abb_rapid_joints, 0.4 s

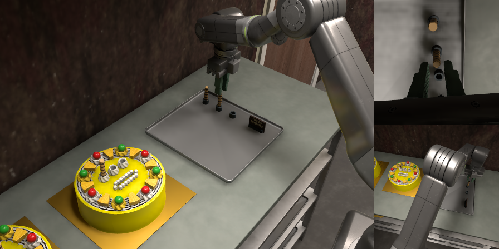R joints 25 61 50 0 69 -17, 639 -346 89, 0 0 -100, -14 -99 0, 21. Torso joints 438. Base. Camera 206 617 813, 38 -67 -64, -85 -52 3
MoveAbsJ [25.3,61.1,50.1,0.1,69.0,-17.1], vmax, fine, tool0;
g_MoveTo 20.6;
Set_torso [438.0];
Set_base [0.0,0.0,0.0];

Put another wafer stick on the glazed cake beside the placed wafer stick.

MoveAbsJ [25.3,62.4,50.5,0.1,67.2,-17.0], vmax, fine, tool0;
